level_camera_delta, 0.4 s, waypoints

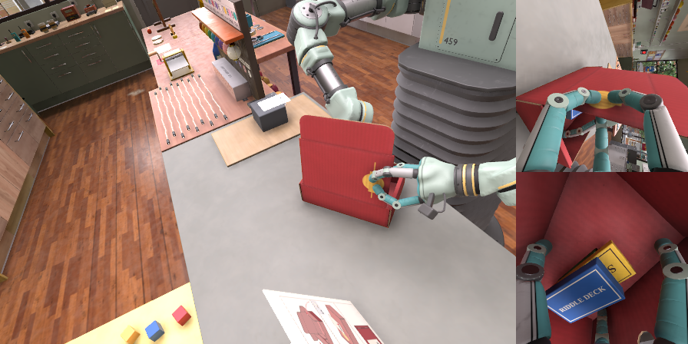R 127 638 554, -1 100 -1, 47 1 88, 142, tips 0 -84 145, 76 44 144, -76 44 143. L 156 505 439, -82 34 47, -47 -86 -19, 14, tips 0 18 142, 13 -3 140, -11 -8 140. Base. Camera 650, -16 68 72, 97 23 0

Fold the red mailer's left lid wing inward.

R500512502502499499500t500495498i494497503m504502501 L490501501500500500507t500523506i480507489m518512488
